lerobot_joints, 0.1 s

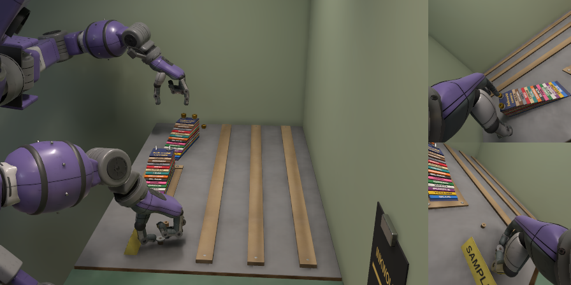R joints 115 64 -94 113 -110 47 -155, 529 -194 4, -2 3 -100, 86 50 0, 8, tips 17 30 106, 18 61 108, 7 44 74, -10 41 66. L joints 114 96 -72 115 82 -64 22, 458 424 123, 0 0 -100, -100 -1 0, 48, tips 15 -3 124, 15 -90 126, 6 -44 74, -10 -40 66. Torso joints 349. Base. Camera 706 -1086 558, -7 93 -35, 100 8 0
{"right_j1.pos": 115.3, "right_j2.pos": 64.4, "right_j3.pos": -93.8, "right_j4.pos": 112.6, "right_j5.pos": -109.6, "right_j6.pos": 46.6, "right_j7.pos": -154.8, "right_grip.pos": 8, "right_thumb_x.pos": 17.3, "right_thumb_y.pos": 29.7, "right_thumb_z.pos": 106.1, "right_index_x.pos": 17.9, "right_index_y.pos": 61.2, "right_index_z.pos": 107.8, "right_middle_x.pos": 6.7, "right_middle_y.pos": 43.6, "right_middle_z.pos": 74.0, "right_ring_x.pos": -10.3, "right_ring_y.pos": 40.5, "right_ring_z.pos": 65.8, "left_j1.pos": 114.5, "left_j2.pos": 96.0, "left_j3.pos": -72.4, "left_j4.pos": 115.2, "left_j5.pos": 81.6, "left_j6.pos": -64.2, "left_j7.pos": 22.2, "left_grip.pos": 50, "left_thumb_x.pos": 14.5, "left_thumb_y.pos": -3.5, "left_thumb_z.pos": 124.3, "left_index_x.pos": 14.9, "left_index_y.pos": -89.9, "left_index_z.pos": 125.6, "left_middle_x.pos": 6.1, "left_middle_y.pos": -43.8, "left_middle_z.pos": 74.4, "left_ring_x.pos": -10.2, "left_ring_y.pos": -40.0, "left_ring_z.pos": 65.8, "t1.pos": 348.8, "forward.pos": 0.0, "left.pos": 0.0, "turn_left.pos": 0.0}

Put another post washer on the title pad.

{"right_j1.pos": 115.3, "right_j2.pos": 64.4, "right_j3.pos": -93.9, "right_j4.pos": 112.6, "right_j5.pos": -109.6, "right_j6.pos": 46.6, "right_j7.pos": -154.8, "right_grip.pos": 3, "right_thumb_x.pos": 17.3, "right_thumb_y.pos": 33.2, "right_thumb_z.pos": 106.1, "right_index_x.pos": 17.9, "right_index_y.pos": 56.4, "right_index_z.pos": 107.7, "right_middle_x.pos": 6.6, "right_middle_y.pos": 43.9, "right_middle_z.pos": 73.3, "right_ring_x.pos": -10.2, "right_ring_y.pos": 40.7, "right_ring_z.pos": 65.2, "left_j1.pos": 114.5, "left_j2.pos": 96.0, "left_j3.pos": -72.4, "left_j4.pos": 115.2, "left_j5.pos": 81.6, "left_j6.pos": -64.2, "left_j7.pos": 22.2, "left_grip.pos": 51, "left_thumb_x.pos": 14.6, "left_thumb_y.pos": -4.2, "left_thumb_z.pos": 124.3, "left_index_x.pos": 15.0, "left_index_y.pos": -89.9, "left_index_z.pos": 125.5, "left_middle_x.pos": 6.1, "left_middle_y.pos": -43.9, "left_middle_z.pos": 73.8, "left_ring_x.pos": -10.2, "left_ring_y.pos": -40.1, "left_ring_z.pos": 65.5, "t1.pos": 348.8, "forward.pos": 0.0, "left.pos": 0.0, "turn_left.pos": 0.0}
